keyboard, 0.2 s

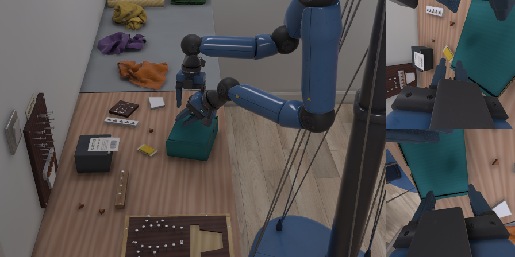R -20 1051 1632, -3 99 -13, -97 0 24, 72. L -47 1044 1524, -68 69 25, 70 71 -8, 22. Base. Camera 1173, -1 58 82, 100 1 0

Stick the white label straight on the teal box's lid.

R> a1 s1 x6 L> a45 f7 s14 k1 q4 j6 x3
